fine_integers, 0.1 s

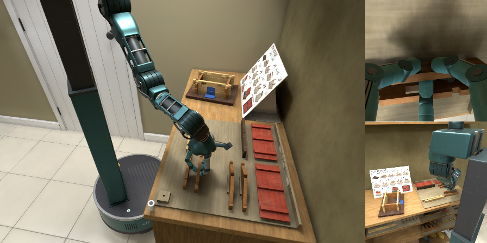R 213 -510 44, -9 -15 -98, -89 -44 15, 16, tips 0 -16 152, 14 8 152, -14 8 150. Base. Camera -66 -976 704, 32 72 -62, 91 -41 0
21255,-51014,4393,25263,-15561,-28,1595,0,-1628,15174,1435,828,15233,-1383,799,14959,0,0,0

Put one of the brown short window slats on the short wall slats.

21254,-51029,6178,25265,-15573,-37,115,0,-1351,15047,1086,616,15057,-609,413,14589,-6,2,-1
